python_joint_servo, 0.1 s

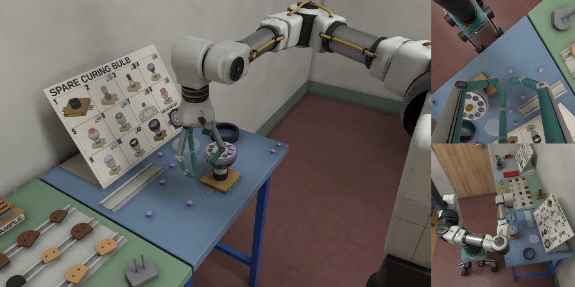R joints 99 28 -90 119 93 -90 68, 501 0 103, 1 0 -100, 92 39 1, 25, tips 0 -18 199, 17 10 200, -17 10 200. Torso joints 284. Base. Camera 100 528 644, 45 -69 -57, -83 -55 0
arm.servo_j([1.725, 0.488, -1.573, 2.073, 1.622, -1.570, 1.181])
arm.gripper.move(0.025)
arm.move_thumb(0.000, -0.018, 0.199)
arm.move_index(0.017, 0.010, 0.200)
arm.move_middle(-0.017, 0.010, 0.200)
torso.move(0.284)
base.move(0.000, 0.000, 0.000)

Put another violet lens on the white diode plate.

arm.servo_j([1.654, 0.419, -1.622, 2.015, 1.531, -1.525, 1.079])
arm.move_middle(-0.017, 0.010, 0.199)
